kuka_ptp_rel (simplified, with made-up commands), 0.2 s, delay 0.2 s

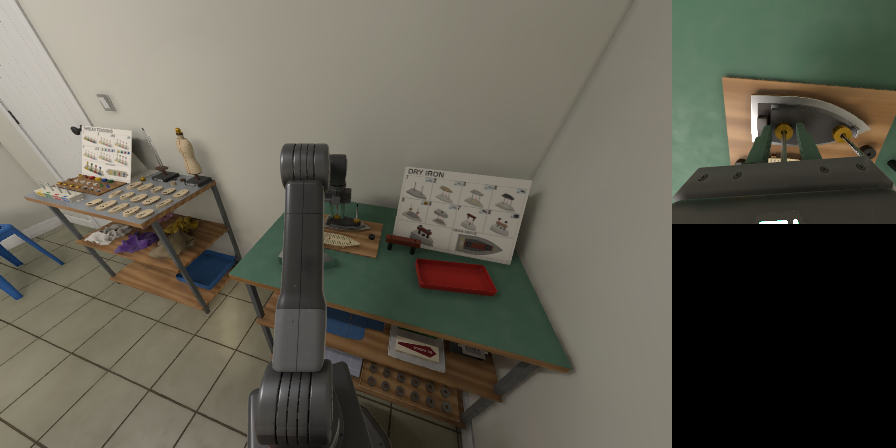R joints 17 55 48 0 77 6, 678 -256 60, 0 0 -100, -40 -92 0, 34. Torso joints 346. Camera -84 -26 603, 77 -23 -60, -28 -96 0

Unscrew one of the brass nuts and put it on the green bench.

PTP_REL {A1 0.01, A2 -0.02, A3 0.02, A4 -0.02, A5 -0.02, A6 17.13}
